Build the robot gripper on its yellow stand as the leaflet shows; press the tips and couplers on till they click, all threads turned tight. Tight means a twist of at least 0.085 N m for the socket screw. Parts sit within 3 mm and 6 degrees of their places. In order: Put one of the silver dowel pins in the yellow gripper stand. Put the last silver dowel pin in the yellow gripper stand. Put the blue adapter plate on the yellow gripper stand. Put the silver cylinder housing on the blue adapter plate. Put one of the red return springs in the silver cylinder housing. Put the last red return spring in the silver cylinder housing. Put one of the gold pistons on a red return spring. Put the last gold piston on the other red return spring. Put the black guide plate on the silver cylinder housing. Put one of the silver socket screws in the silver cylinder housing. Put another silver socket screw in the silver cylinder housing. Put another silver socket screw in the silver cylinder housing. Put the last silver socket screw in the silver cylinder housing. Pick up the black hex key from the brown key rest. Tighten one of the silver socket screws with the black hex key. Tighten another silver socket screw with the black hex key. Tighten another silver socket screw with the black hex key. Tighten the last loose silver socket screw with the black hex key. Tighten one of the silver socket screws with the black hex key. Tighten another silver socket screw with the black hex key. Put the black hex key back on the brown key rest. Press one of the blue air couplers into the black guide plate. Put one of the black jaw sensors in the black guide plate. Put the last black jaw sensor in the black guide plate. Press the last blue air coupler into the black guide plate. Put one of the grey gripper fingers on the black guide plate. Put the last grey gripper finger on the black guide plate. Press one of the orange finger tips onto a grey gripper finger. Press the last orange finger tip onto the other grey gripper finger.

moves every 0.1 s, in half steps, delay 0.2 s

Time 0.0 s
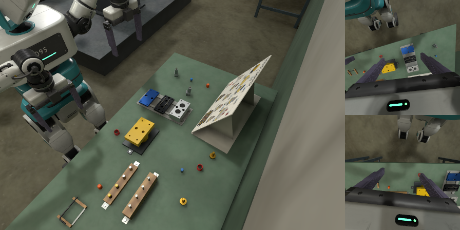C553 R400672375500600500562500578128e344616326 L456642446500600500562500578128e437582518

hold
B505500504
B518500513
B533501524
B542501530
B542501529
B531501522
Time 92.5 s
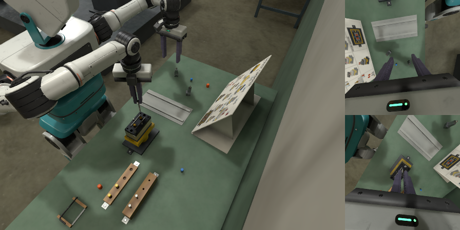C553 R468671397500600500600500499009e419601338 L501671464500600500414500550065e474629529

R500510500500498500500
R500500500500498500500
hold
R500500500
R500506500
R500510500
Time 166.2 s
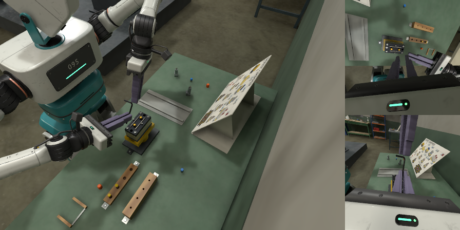C553 R461669376562534571575500434005e355630293 L470657387481595475482472406019e485595479

R456522448515516552500 L555550585506508493500
R459534450518520562500 L555550587507508492500
R463540453518526567500 L555550585507508492500
R462542456516530568500e488498503 L555548585507508492500
R464542455513532567500e494504501 L555548585506508495503e488534556
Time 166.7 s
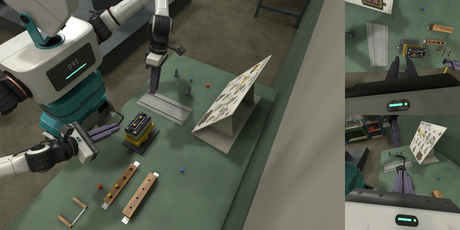C553 R450672363556547569563531428005e342629295 L484670410486597481473477406022e486604498

R464540455513534567500e497504499 L553548586506510495500
R464540455511538563500 L554548583507510492500
R462540456509540562500 L555550585507508492500
R464538455506542561500 L555548585507508492504
R464538455504542560500e510496498 L555548585507508492500
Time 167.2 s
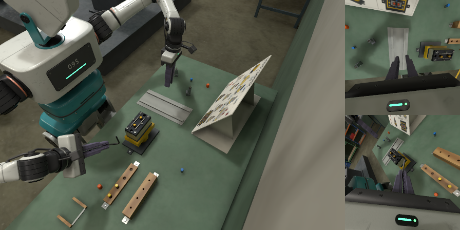C553 R440683351541568561507564424005e339629295 L499683434490599487464484408022e483615514

R462538456501544559500e512502497 L555548585508508494500
R462538456500548557500e510496498 L555548585506508495500
R461538454497550556500e512496497 L555548585506508493500e479540532
R461536454494550554500e516498497 L555548585507508492500e483542525
R462536456491552553500 L554548583508508494503
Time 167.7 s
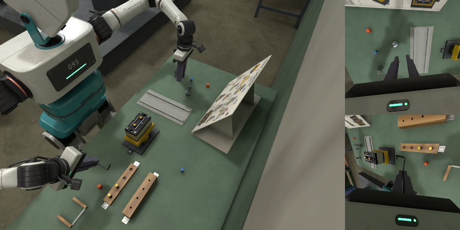C553 R430693338522583551443553437005e341628295 L514696457494600493456491411026e478626525

R461536454489554552500 L553550581506508495500
R461536454485554549500e518502496 L542552567506506495500
R463534453482554546500 L526552543505504496500
R461534454481556544500 L515538522
R461534454478556543500e522504496 L506518508
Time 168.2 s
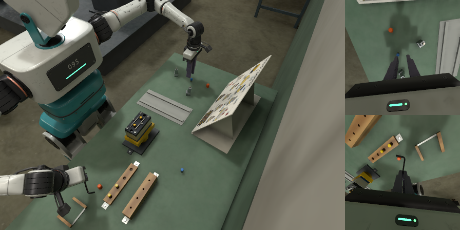C553 R419703326500593537404510475005e345628294 L528710479498600499450498414029e474634530

R461536454475556542500
R462540451472556539500e524512495
R465542459473548532500e522514496
R476546472480534523500
R486536484488520512500
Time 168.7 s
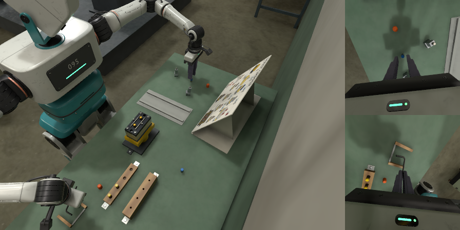C553 R409713313478595523409472530005e351629293 L530716482500600500449500414029e474634530

R495516494
R499502498498502501500
hold
hold
R501502502499500498500
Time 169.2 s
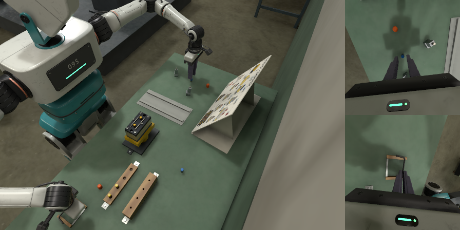C553 R405720309471594518419466548005e354631293 L530715482500600500449500414029e474634530

R501506502496500495500
R500510500496500495500
R500510500496500495500
R500514500
R500514500
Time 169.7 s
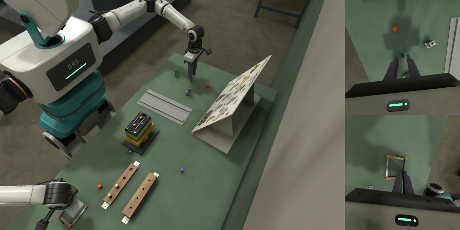C553 R405721309472595515419469549005e353631293 L530715482500600500449500414029e474634530

R502512499
hold
hold
hold
L501512497
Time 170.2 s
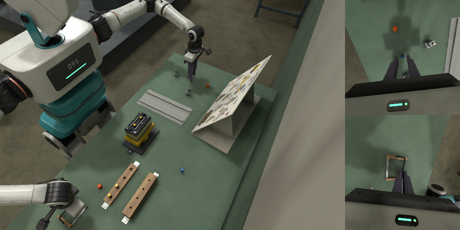C553 R405722309473595514419470550005e353632293 L530715482500600500449500414029e474634530

L501526497
L501532497
L502530499
L502518499
hold
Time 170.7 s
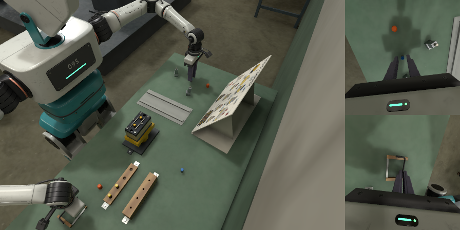C553 R405722309473595514419470550005e353632293 L530720481500600500449500414029e475635529

L499500498
R500506500501498497512 L499500498500500500477
hold
hold
hold
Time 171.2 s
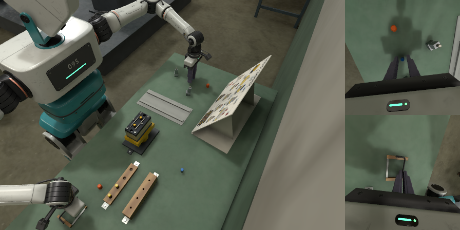C553 R405723309473595513418470550005e353632293 L530722481500600500449500414029e475635529

R500502500502500499500
hold
hold
hold
R500478500 L495478494
R504458500502496499500 L488458484
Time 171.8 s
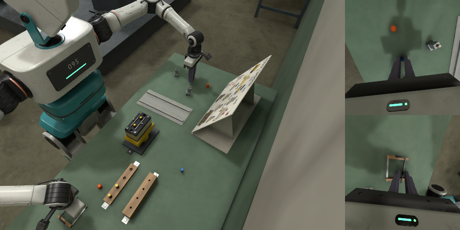C553 R405723309474595514418470549017e353632293 L530722481500600500449500414012e475635529

R521452503505474491500 L469452461
R541458508507452486503 L453456436
R549470510508442483500 L442462423
R552482511508438483505e529486500 L441466419
R553490511506438484500e529486500 L440466418
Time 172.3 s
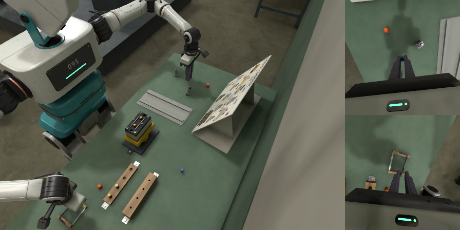C553 R410714310477597512409474532017e353629293 L524713473500600500449500414012e475634529

R553490511505438482500e529488502 L440468418
R553490509503438483500e529494502 L438468418
R553490509501436484504e529496502 L438468418
R552492511502436486500e529496502 L441468419
R552492511500436487500e528496503 L441468419
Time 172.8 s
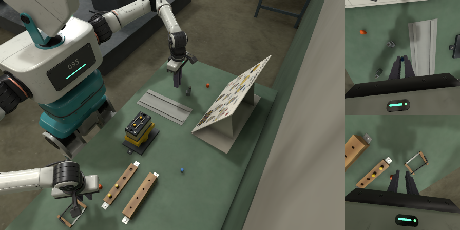C553 R424710312487599507404489474022e361626293 L507704450500600500449500414012e482628521

R553496511498436486500e530498504 L440468418
R551502510499440487503e530502504 L440468418
R541512508498450490500e523504503 L441466419
R528522504497464493500e519506502 L439466420
R514516502498482496500 L438468418
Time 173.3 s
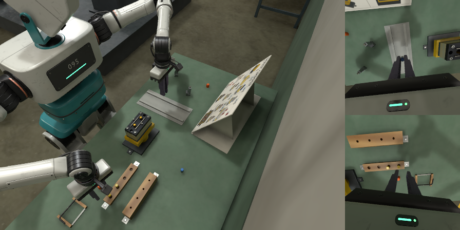C553 R438709315496600502435499424029e370626294 L491695428500600500449500414012e490618502

R504506500 L440468418
R500500500501500497500 L440468418
L441468419
R500500500 L441474419
L442482423
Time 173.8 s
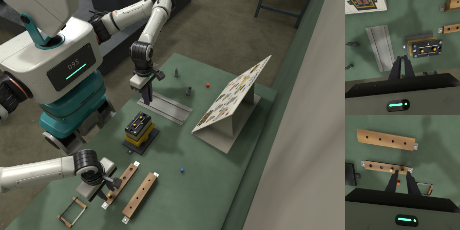C553 R442712316500600500449500414029e373627294 L474686406500600501449501414012e493609478

L458506442
L475524465e491498458
L489522485e496500482
Le498498496
hold
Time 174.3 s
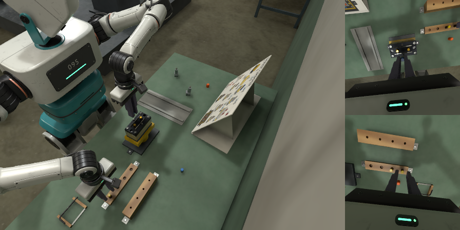C553 R442712316500600500449500414029e372627294 L461684389500600501449501414012e489606457

hold
R500500500
L502504499
L504508498
L502510499
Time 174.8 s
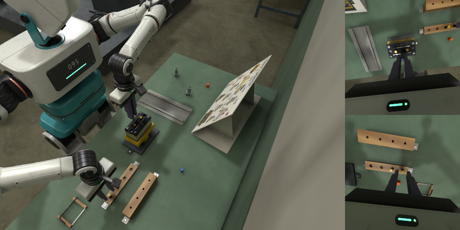C553 R442712316500600500449500414029e372627294 L461685388500600500449500414012e489605457

L500510500
L500510500
L502510499
L500510500
L500512500
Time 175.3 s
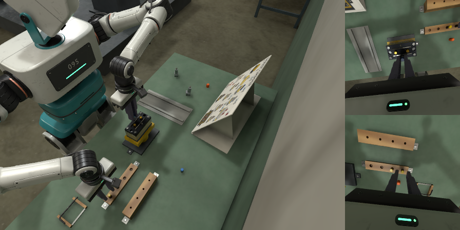C553 R442712316500600500449500414029e372627294 L461688388500600500449500414012e490607456

L500498500
hold
hold
hold
hold
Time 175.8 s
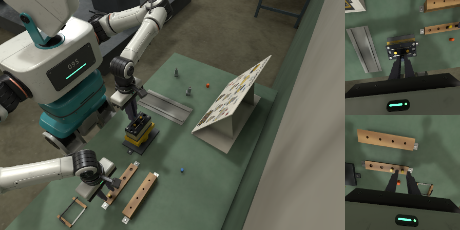C553 R442712316500600500449500414029e372627294 L461688388500600500449500414012e490607456

hold
L500502500
L500504500
L500506500
L500508500
L500508500
L500508500
L500508500
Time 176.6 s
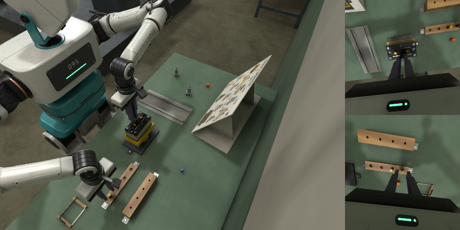C553 R442712316500600500449500414029e372627294 L461689388500600500449500414012e490607456

hold
hold
L500502500
L500506500
L500514500
L500518500
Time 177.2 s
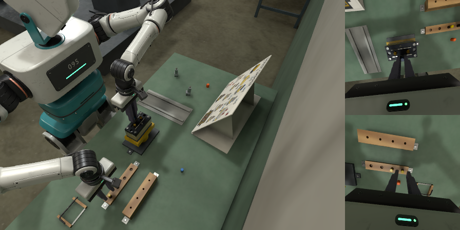C553 R442712316500600500449500414029e372627294 L461691388500600500449500414012e490608456

L500522500
L500520500
L500516500
L500506500500500500500
L500498500
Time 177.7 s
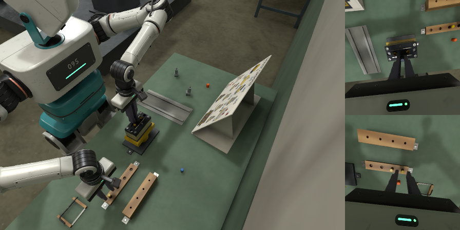C553 R442712316500600500449500414029e372627294 L461692388500600500449500414012e490608455

L500494500
L500490500
L500488500
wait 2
R498512501
R498526501
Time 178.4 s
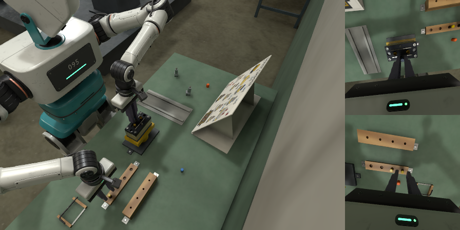C553 R442712316500600500449500414029e372627294 L461692388500600500449500414012e490608456

R498532501
R500530500
R500518500
hold
hold
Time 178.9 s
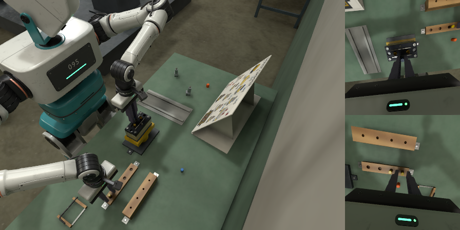C553 R442718316500600500449500414029e373629294 L461692388500600500449500414012e490608456

R498500501500500500472 L500490500500500500510
L500490500500500500508
L500492500
hold
R500500500
hold
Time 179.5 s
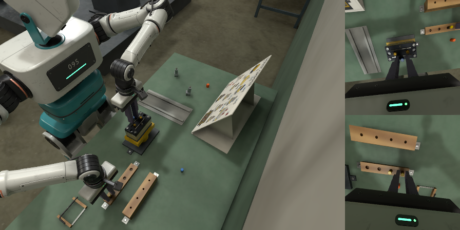C553 R442719316500600500449500414012e374629294 L461690388500600500449500414020e490608456

hold
hold
hold
R501476502 L501478502
R503448505500498500500 L504456509500502500500
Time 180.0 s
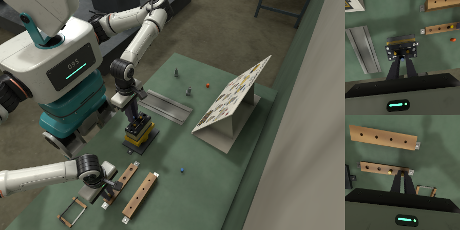C553 R442719316500600500449500414011e374629294 L461690388500600500449500414020e490608456

R507426525500488500500 L515452537500510500500
R513420547500476500500 L529464568500520500503
R520430561498468501500e534460515 L539486585500524500500
R521448570501464502500 L543506593502526499500
R520464572501462502500 L544518594502526499500
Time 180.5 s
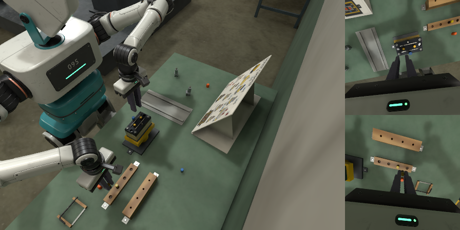C553 R444702323501600500460500408011e374624295 L466681398500600499441500420020e491605466

R521472574500462500500 L543520593502526499500e498530605
R523474573500464500500 L541520593503526501500e489532604
R523476573502464499500 L541518593503526501503e482538603
R523476573502464499500 L541518593502526499500e473542603
R523476573500462500500 L542520595502526499500e464544598
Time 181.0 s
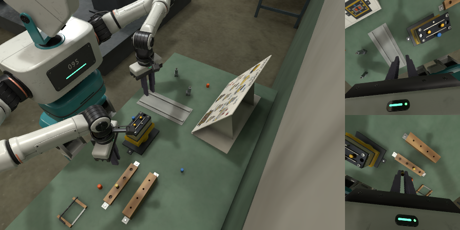C553 R450693343500600499494499400011e387617301 L477686424500600500423500437026e491613495

R520476572500462500500 L544518594502526499500e457546593
R521476574502464499500 L543518593502526499500e452550586
R523478573502464499500 L541520593502526499500e446550578
R521480570500464500500 L541520593502526499503e441546572
R517492560500468500500 L544520594502526499500
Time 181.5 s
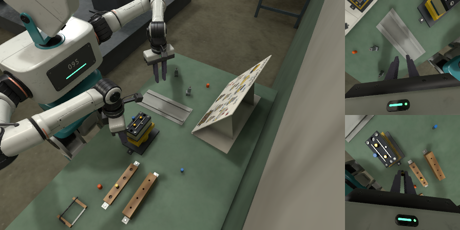C553 R456687363500600500529500404011e401613310 L489691449500600499409500458026e480627522

R515504546500476500500 L544518594502526499505
R510506526502486499500 L543518593502526499500
R504502509502496499500 L543518593502526499500
L540522592502526499500
L539526585502524499500
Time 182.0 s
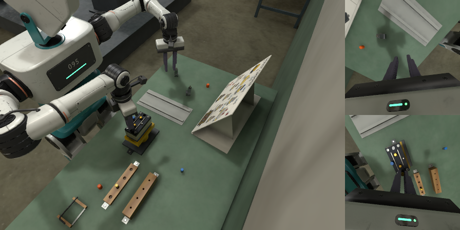C553 R460685375500600500550500413011e411612318 L500696475500600499402500481031e463639538

R499500498 L529532564502518499500e471518513
L517536536502512499500e482514508
L509522514e493508503
L503506503
hold
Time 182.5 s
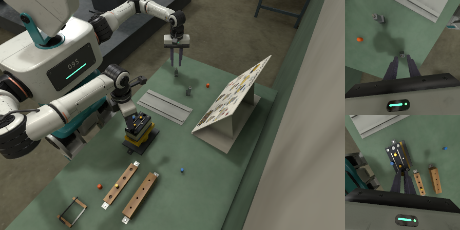C553 R460685375500600500549500413011e411613318 L508704492500600500400500498031e453644544

hold
R500502500
R500506500
R499510498
R499512498
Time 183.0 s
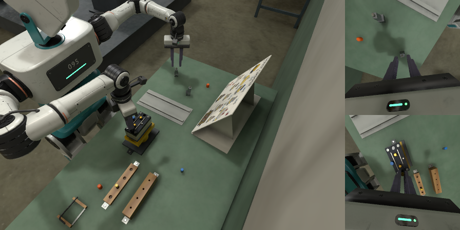C553 R460686375500600500549500413011e411613318 L508705492500600500400500498031e453644544

R500512500
R499510503
R499510503
R500510500
R502510499
